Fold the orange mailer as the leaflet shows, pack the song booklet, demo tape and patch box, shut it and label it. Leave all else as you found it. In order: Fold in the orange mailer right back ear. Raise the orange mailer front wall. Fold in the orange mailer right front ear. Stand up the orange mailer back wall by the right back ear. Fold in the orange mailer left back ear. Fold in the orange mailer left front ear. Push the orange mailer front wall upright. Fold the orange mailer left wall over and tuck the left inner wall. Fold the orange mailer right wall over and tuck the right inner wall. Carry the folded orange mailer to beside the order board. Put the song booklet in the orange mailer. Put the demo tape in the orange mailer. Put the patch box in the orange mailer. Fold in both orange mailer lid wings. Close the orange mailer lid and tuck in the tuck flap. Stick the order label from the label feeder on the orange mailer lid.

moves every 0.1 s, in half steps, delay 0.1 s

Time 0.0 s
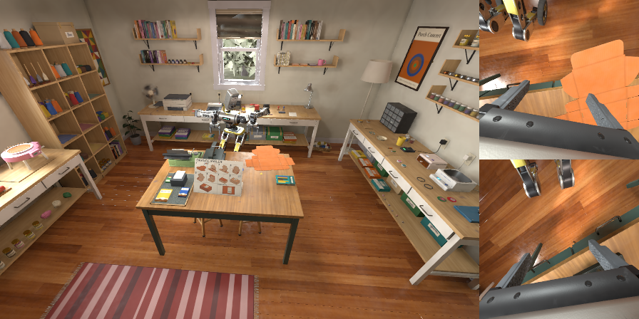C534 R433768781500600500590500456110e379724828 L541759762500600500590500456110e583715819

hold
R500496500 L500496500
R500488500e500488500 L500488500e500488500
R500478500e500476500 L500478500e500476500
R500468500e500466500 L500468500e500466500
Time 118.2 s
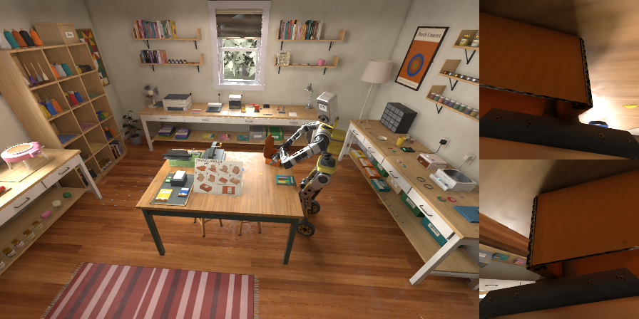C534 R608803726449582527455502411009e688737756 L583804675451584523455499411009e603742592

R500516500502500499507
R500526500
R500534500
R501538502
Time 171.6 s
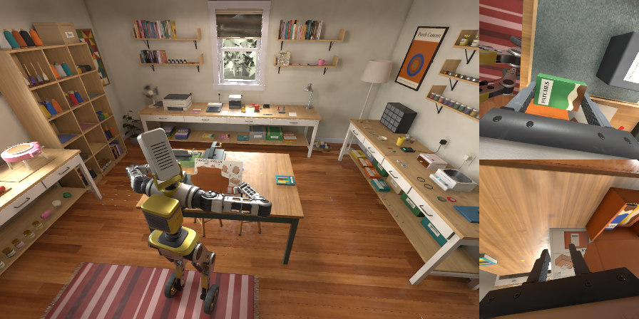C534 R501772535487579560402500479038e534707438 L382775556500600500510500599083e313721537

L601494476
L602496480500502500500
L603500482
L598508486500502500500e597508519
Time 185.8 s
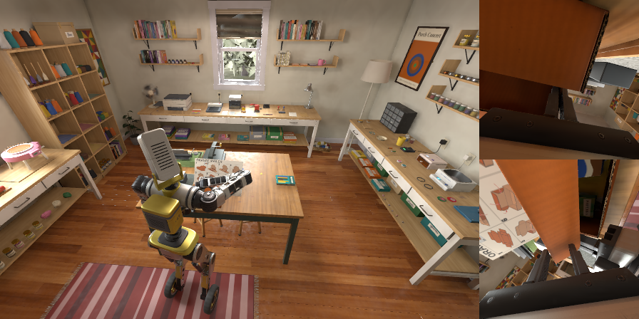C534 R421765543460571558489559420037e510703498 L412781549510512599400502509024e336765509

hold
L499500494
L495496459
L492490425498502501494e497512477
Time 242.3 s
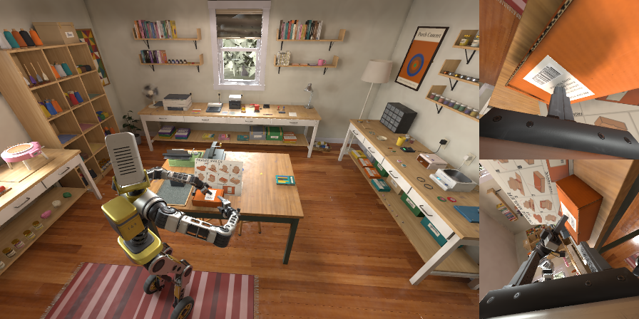C534 R463768507443519580496597474079e479721403 L444788548549584524457500590000e346733546

L500502500
L499490494e502486506
L495488463
L491492439
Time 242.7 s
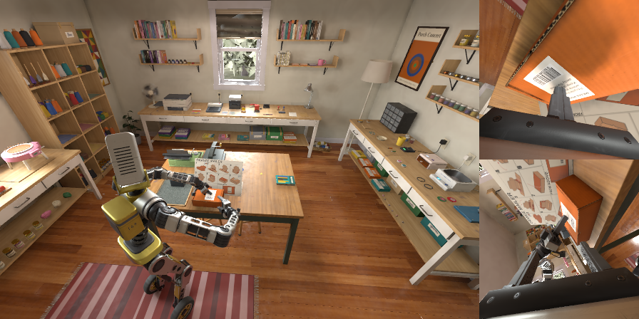C534 R463768507443519580496597474079e479721403 L444788548549584523457500590000e347732546

L494514450
L499524483
L499520498
hold
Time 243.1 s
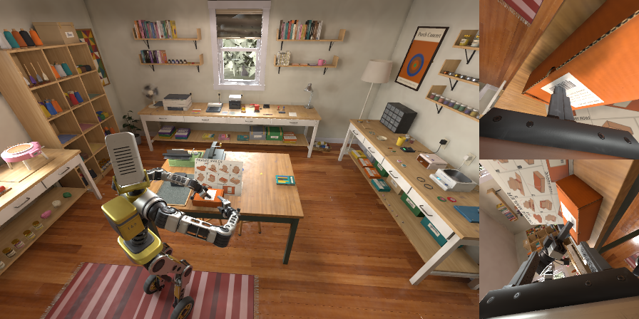C534 R463768507443519580496597474079e478721403 L443788539550584524457500590000e347734545

hold
L490474498
L480436493499500503540
L461420486500500500540
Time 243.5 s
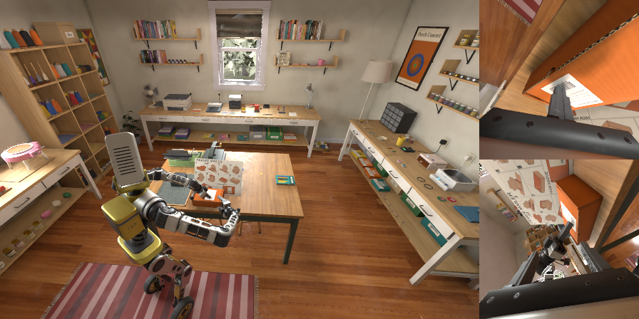C534 R463768507443519580496597474079e478721403 L442787538549584523457500590000e346733546

L440434476500500500540e455474528
L429450472500500500540e452478525
L434462474e456484519
L455476482
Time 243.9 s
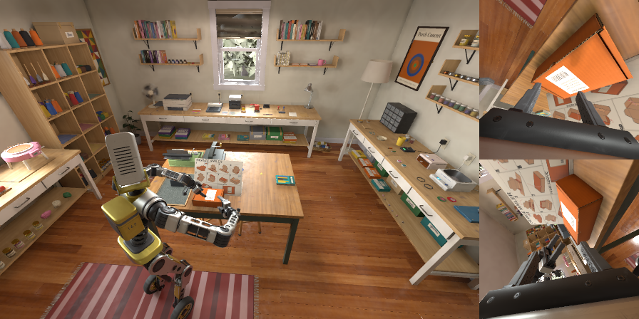C534 R463768507443519580496597474079e478721403 L431772534550584524457500590080e338728551

L479488492
L492496497
L496498500
hold
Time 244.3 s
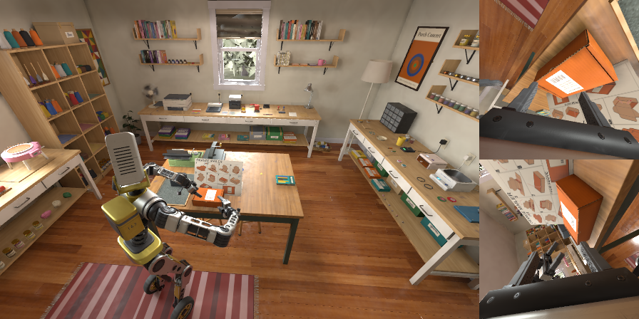C534 R463768507443519580496597474079e478721403 L425769531549584524457500590080e334727553

hold
hold
hold
hold
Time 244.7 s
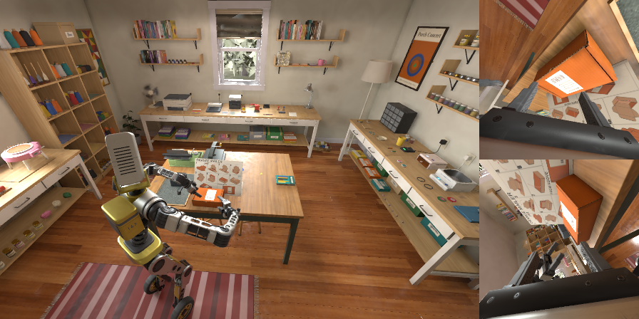C534 R463768507443519580496597474079e478721403 L424769531549584524457500590080e334726553

hold
hold
hold
hold
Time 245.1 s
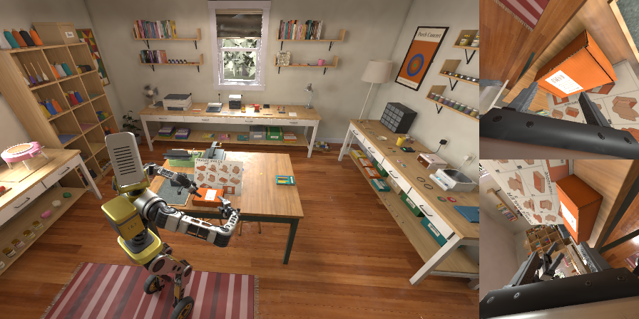C534 R463768507443519580496597474079e478721403 L425769531549584524457500590080e334726553

done
